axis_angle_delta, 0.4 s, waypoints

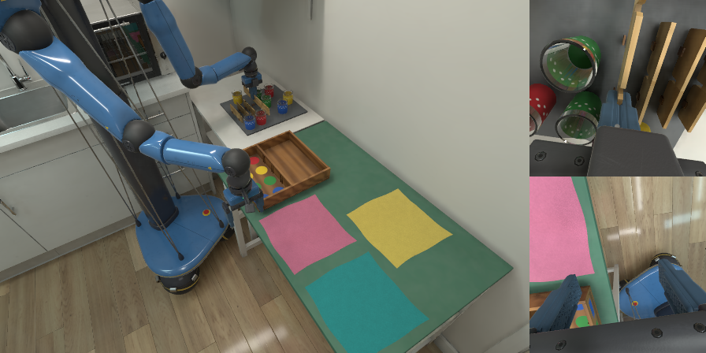R 636 -151 162, 0 0 -100, -50 -87 0, 94. L 214 584 75, 0 0 -100, -52 -85 -1, 4. Base. Camera 1019 -601 920, -39 58 -71, 87 49 -7

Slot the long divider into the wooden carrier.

right position: 0.0 0.0 0.0
left position: 0.2 -0.4 4.8; rotation: -0.98 0.20 0.03 0.2; gripper: 0.0
base: 0.0 0.0 0.0
